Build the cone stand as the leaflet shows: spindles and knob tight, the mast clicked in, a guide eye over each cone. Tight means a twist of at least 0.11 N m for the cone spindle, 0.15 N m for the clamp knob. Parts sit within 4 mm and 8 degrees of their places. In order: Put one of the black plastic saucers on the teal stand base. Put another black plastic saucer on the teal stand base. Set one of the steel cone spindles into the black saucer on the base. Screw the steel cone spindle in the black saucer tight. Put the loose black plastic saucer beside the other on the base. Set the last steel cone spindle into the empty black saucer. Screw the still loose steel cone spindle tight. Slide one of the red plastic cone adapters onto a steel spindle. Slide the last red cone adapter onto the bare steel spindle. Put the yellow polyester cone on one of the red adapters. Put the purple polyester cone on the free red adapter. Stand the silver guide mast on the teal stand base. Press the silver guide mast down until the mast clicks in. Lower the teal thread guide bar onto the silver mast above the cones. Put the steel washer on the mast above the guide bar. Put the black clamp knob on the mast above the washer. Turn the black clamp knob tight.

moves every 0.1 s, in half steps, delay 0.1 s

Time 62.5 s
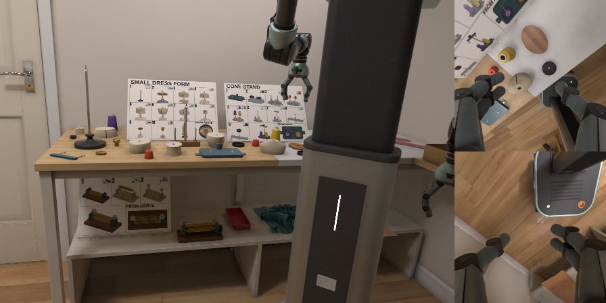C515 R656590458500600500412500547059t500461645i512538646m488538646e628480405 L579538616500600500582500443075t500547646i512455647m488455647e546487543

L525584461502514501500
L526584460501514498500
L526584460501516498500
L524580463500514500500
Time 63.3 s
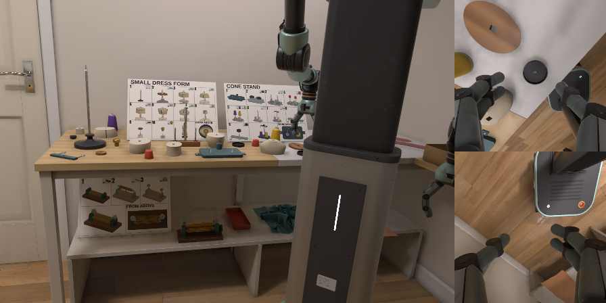C515 R656590458500600500412500547059t500461645i512538646m488538646e628480405 L590573600500600499568499427075t500547646i512455647m488455647e555491533

L503510492
hold
hold
hold
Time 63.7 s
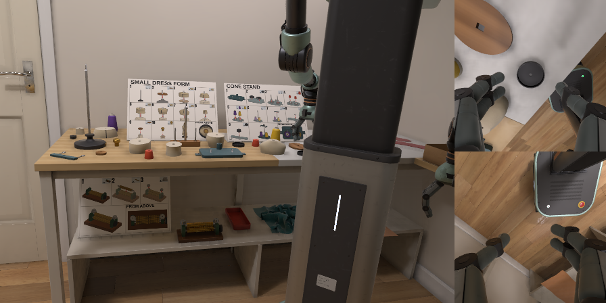C515 R656590458500600500412500547059t500461645i512538646m488538646e628480405 L590575599500600500568500426075t500547646i512455647m488455647e556491532

hold
L498504499
L498514496
L498524493500502497500
L498532493
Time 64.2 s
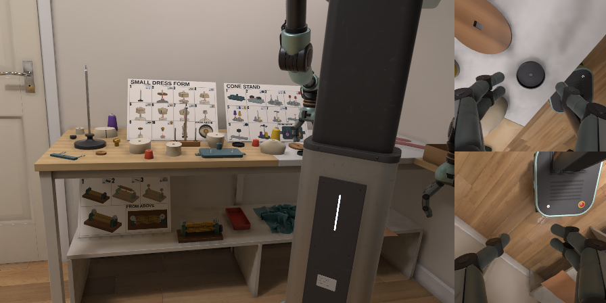C515 R656590458500600500412500547059t500461645i512538646m488538646e628480405 L590578599500600500567500426075t500547646i512455647m488455647e556491533

L497536495500500500500
L498536496
L500530497
L501520498
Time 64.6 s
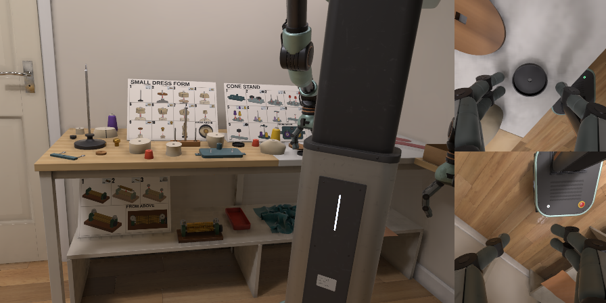C515 R656590458500600500412500547059t500461645i512538646m488538646e628480405 L590586598500600500567500426075t500547646i512455647m488455647e558489536

L501512498
L498506499
L498502499
hold
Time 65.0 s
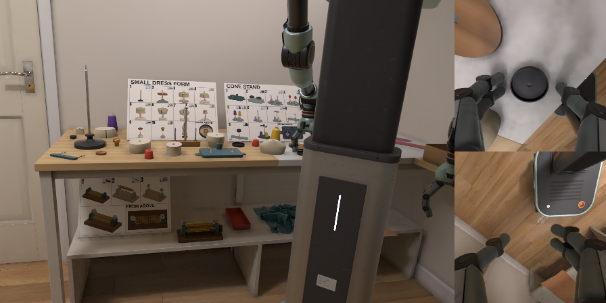C515 R656590457500600500412500547059t500461645i512538646m488538646e628480405 L590588598500600500567500426075t500547646i512455647m488455647e559489537

hold
Lt500496500i500504500m500504500
Lt500495500i500505500m500505500
hold
Lt500495500i500505500m500505500
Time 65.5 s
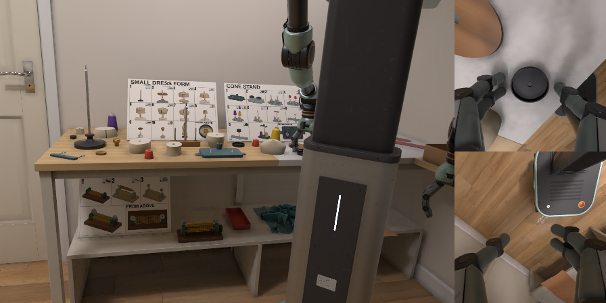C515 R656590458500600500412500547059t500461645i512538646m488538646e628480405 L590588598500600500567500426068t500543646i512457647m488457647e559489537

Lt500495500i500505500m500505500
Lt500495500i500505500m500505500
Lt500495500i500505500m500505500
Lt500495500i500505500m500505500
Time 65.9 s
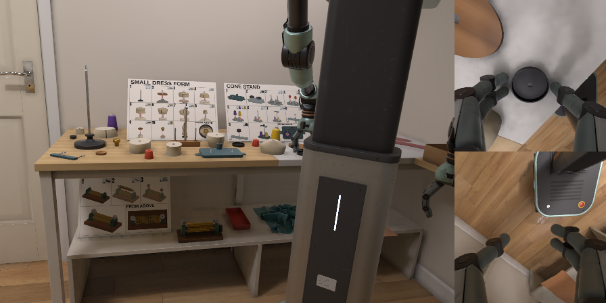C515 R656590458500600500412500547059t500461645i512538646m488538646e628480405 L590588598500600500567500426059t500537646i512461647m488461647e559489537

Lt500495500i500505500m500505500
Lt500495500i500505500m500505500
Lt500499500i500505500m500501500
Li500501500
Lt500495499i500503500m500504500
Lt500490498i500506499m500507499
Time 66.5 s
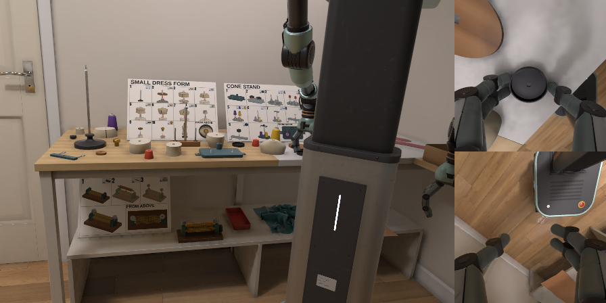C515 R656590458500600500412500547059t500461645i512538646m488538646e628480405 L590588598500600500567500426053t500534646i512465647m488463647e559489537

Lt500487497i500509499m500509499
Lm500510498
Li500510498
Lm500511499
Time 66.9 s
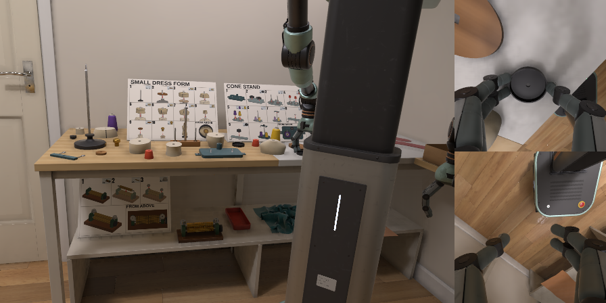C515 R656590458500600500412500547059t500461645i512538646m488538646e628480405 L590588598500600500567500426051t500532645i512465647m488464646e559489537

Lm500510499
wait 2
L500496497
L500492497
L498486499
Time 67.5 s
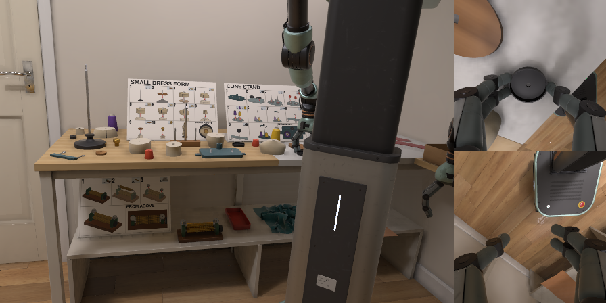C515 R656590458500600500412500547059t500461645i512538646m488538646e628480405 L590588598500600500567500426050t500532645i512465646m488464647e559489537

L498480499
L498474499
L498464499500502500500
L497452498
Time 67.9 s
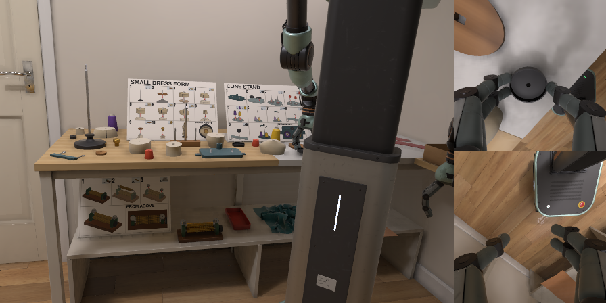C515 R656590458500600500412500547059t500461645i512538646m488538646e628480405 L590583598500600500567500426050t500532645i512465646m488464647e557491534

L492440497500504500500
L485434493500504500500
L462444480500506500500
L436462468500506500500
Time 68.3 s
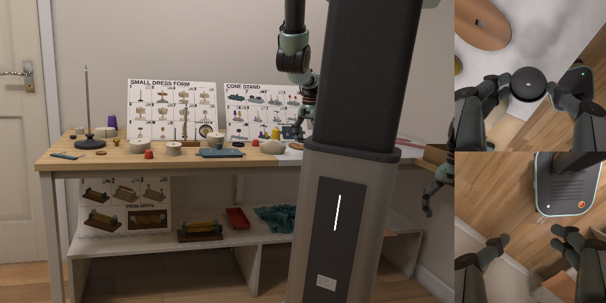C515 R656590458500600500412500547059t500461645i512538646m488538646e628480405 L587570597501600500565500424050t500532645i512466646m488464647e550494527

L420482460500506500500
L411494458500506500500
L417498460
L432498467498504499500
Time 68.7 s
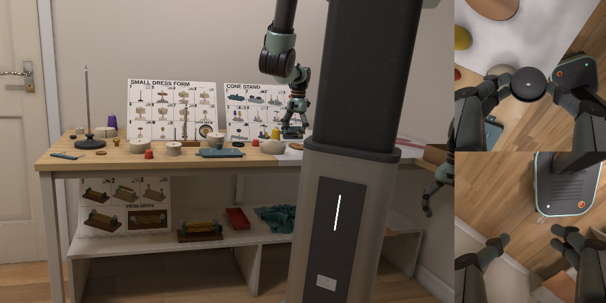C515 R656590457500600500412500547059t500461645i512538646m488538646e628480405 L570567589501600501561500421050t500532645i512466646m488464647e533495518

L450500476
L468500485499502502500
L486500492
hold
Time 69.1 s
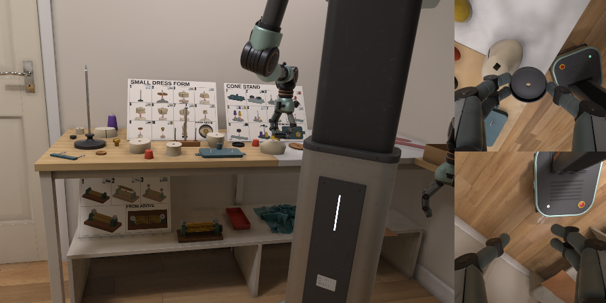C515 R656590457500600500412500547059t500461645i512538646m488538646e628480405 L560567584500600500560500420050t500532645i512466646m488464647e525494515

hold
hold
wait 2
L500498500
hold
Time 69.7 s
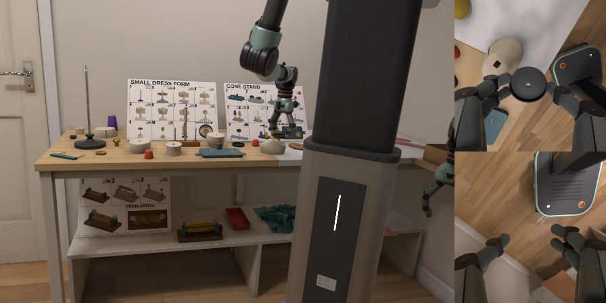C515 R656590457500600500412500547059t500461645i512538646m488538646e628480405 L560567584500600500560500420050t500532645i512466646m488464647e525494515

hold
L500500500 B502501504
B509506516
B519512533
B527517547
